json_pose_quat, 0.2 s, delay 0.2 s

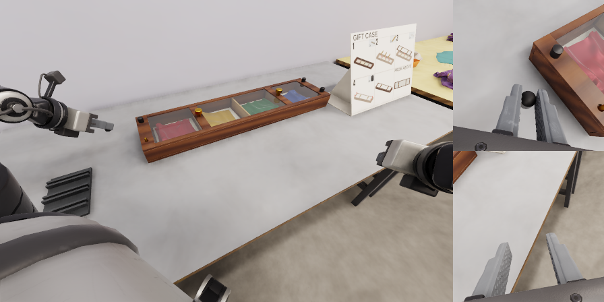R 499 -144 142, 75 0 -66, 0 -100 0, 42. L 302 565 100, 69 12 -72, 17 -99 0, 17. Base. Head 30 45. Camera 110 41 419, 61 35 -71, 50 -87 0
{"right": {"position": [0.499, -0.144, 0.142], "rotation": [0.001, -0.912, -0.002, -0.410], "gripper": 0.042}, "left": {"position": [0.302, 0.565, 0.100], "rotation": [0.035, -0.923, -0.079, -0.374], "gripper": 0.017}, "base": [0.000, 0.000, 0.000], "head": [0.522, 0.784]}

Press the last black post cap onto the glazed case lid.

{"right": {"position": [0.499, -0.144, 0.141], "rotation": [0.001, -0.912, -0.001, -0.410]}, "left": {"position": [0.313, 0.486, 0.100], "rotation": [-0.006, -0.927, 0.014, -0.374], "gripper": 0.009}}
